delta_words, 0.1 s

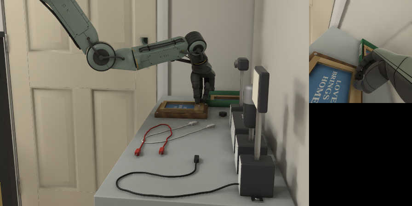R 183 322 1534, 0 100 0, 44 0 90, 31, tips 21 32 149, 31 81 150, 8 81 150, -14 49 80. Base. Camera 373, 0 22 98, 100 1 0

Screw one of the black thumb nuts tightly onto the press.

R left 1 up 1 tipaway 0 open 1t499499500i500500500m500499500r500500500 B500500500
